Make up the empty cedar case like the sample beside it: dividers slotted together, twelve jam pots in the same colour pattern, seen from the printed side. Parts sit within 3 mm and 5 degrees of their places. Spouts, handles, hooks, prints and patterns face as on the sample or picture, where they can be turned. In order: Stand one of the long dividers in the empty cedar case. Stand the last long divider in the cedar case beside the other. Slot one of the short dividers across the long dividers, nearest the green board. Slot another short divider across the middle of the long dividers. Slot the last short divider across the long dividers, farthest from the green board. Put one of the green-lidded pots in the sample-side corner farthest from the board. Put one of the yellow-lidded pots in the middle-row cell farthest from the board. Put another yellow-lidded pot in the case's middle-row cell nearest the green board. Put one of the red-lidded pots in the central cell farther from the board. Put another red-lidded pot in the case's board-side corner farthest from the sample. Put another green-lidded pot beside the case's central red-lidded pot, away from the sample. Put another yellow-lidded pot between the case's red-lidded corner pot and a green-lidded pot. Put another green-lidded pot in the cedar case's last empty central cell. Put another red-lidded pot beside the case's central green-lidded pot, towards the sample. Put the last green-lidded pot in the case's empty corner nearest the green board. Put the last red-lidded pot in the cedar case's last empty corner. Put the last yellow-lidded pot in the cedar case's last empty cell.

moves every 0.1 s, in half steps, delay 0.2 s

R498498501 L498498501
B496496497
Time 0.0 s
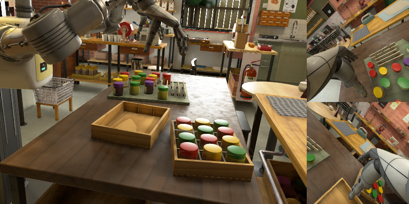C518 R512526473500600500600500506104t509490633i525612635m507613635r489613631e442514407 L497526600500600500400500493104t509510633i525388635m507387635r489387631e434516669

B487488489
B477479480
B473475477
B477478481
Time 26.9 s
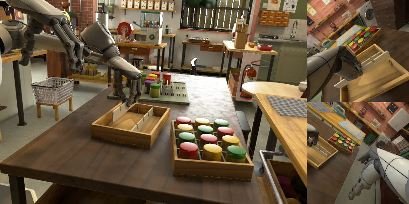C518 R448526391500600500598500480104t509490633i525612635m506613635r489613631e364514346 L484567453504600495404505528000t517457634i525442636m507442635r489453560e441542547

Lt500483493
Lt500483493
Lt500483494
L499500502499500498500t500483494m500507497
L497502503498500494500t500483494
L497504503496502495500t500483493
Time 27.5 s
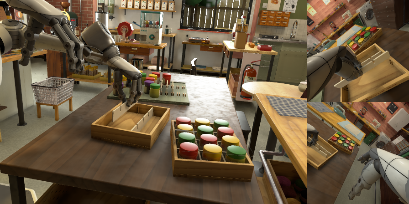C518 R448526391500600500598500480104t509490633i525612635m506613635r489613631e364514346 L484567453504600495404505528000t517457634i525442636m507442635r489453560e441542548

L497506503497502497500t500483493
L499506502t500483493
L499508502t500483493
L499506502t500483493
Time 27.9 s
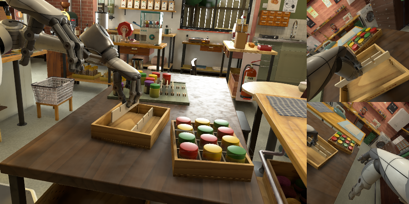C518 R448526391500600500598500480104t509490633i525612635m506613635r489613631e364514346 L484568453507600493405509528000t517457634i525442636m507442635r489453560e441544549

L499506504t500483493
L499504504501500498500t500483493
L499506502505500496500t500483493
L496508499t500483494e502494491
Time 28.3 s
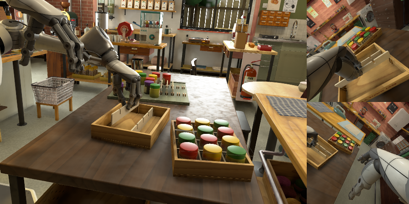C518 R448526391500600500598500480104t509490633i525612635m506613635r489613631e364514346 L484570453507600493405509528000t517457634i525442636m507442635r489453560e440545550

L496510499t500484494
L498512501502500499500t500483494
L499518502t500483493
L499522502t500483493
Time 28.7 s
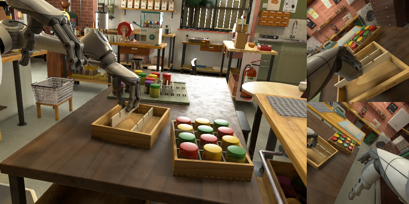C518 R448526391500600500598500480104t509490633i525612635m506613635r489613631e364514346 L484572453509600496405510529000t517457634i525442636m507442635r489453560e441545549

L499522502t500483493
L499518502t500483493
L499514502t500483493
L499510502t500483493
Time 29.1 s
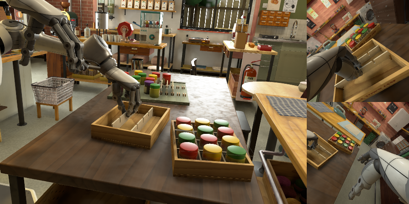C518 R448526391500600500598500480104t509490633i525612635m506613635r489613631e364514346 L484577453509600497405509529000t517457634i526442636m507442635r489453560e440547549

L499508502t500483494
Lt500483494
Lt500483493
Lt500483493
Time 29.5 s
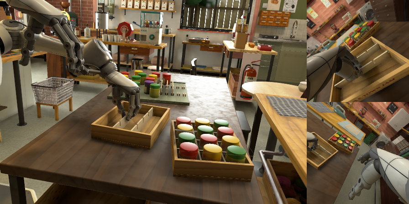C518 R448526391500600500598500480104t509490633i525612635m506613635r489613631e364514346 L484579453509600497405509529000t517457634i525442636m507442635r489453560e440549549

Lt500483493
Lt500484494
Lt500492497i499505498m499504498
Lt500499500i500501500m500501500
Lt500501500i500499500m500499500
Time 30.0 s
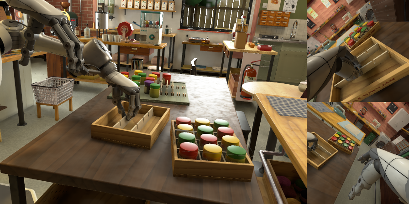C518 R448526391500600500598500480104t509490633i525612635m506613635r489613631e364514346 L484579453509600497405510529000t517457634i525442636m507442635r489453560e440549549

Li500499500
Li500499500m500499500
Lt500501500i500499500m500498500
Lt500503500i500496500m500496500
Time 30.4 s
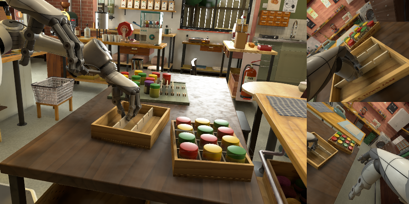C518 R448526391500600500598500480104t509490633i525612635m506613635r489613631e364514346 L484579453509600497405509529002t517459634i526441636m507441635r489453560e440549549

Lt499504500
Lt500502500r500501502
Lr500502505
L499492502r500501506
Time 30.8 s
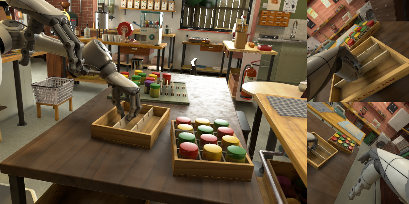C518 R448526391500600500598500480104t509490633i525612635m506613635r489613631e364514346 L484580453509600497405509529008t517461634i526438636m507437635r489453560e440549549

L499480502r500501506
L500462506r500501505
L502442512r500502504
L509440529t500501500r500501503
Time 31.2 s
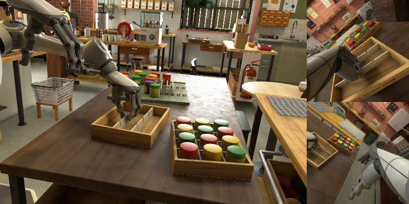C518 R448526391500600500598500480104t509490633i525612635m506613635r489613631e364514346 L484578453509600497405509529009t516462634i526437636m507437635r489455566e440548549

L519452551500498500500e504468534
L530472572501496502500r500500501
L538486591499496502500
L543496604500496500500
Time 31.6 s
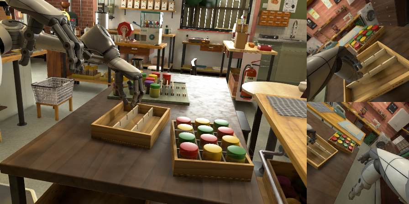C518 R448526391500600500598500480104t509490633i525612635m506613635r489613631e364514346 L486567459509600497405510528010t516463634i526437636m507437635r489456571e441542554

L545500608500494500500
L545498608501494502500e482496574
L545498608501492502500e481490570
L545498608501492502500e480492565
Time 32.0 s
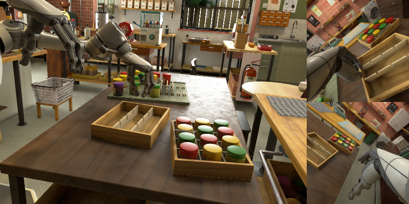C518 R448526391500600500598500480104t509490633i525612635m506613635r489613631e364514346 L495566480508600497404509525010t516463634i526437636m507437635r489456571e438542570

L547498607500492500500e478496559
L545498608502490499500e479490554
L545500608502490501500
L544500606501492502500
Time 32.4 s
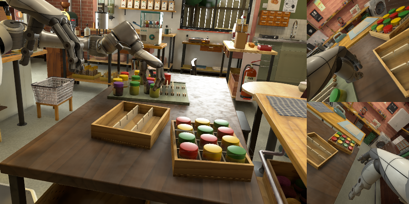C518 R448526391500600500598500480104t509490633i525612635m506613635r489613631e364514346 L505566502507600497402507520010t516463634i526437636m507437635r489456571e433540585

L547498607500492500500
L545496608500492500500
L544498606502492499500
L544498606502494499500
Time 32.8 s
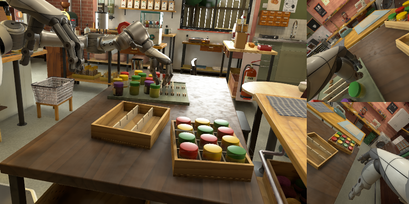C518 R448526391500600500598500480104t509490633i525612635m506613635r489613631e364514346 L515566526506600499401506513010t516463634i526437636m507437635r489456571e428538595

L544498606500494500500e489484520
L540500599
L534504586502496499500
L526508565
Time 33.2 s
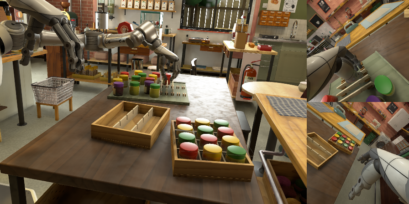C518 R448526391500600500598500480104t509490633i525612635m506613635r489613631e364514346 L524566548505600499401505509010t516463634i526437636m507437635r489456571e424536602

L516508541
L508506521499498498500
L500502508
hold
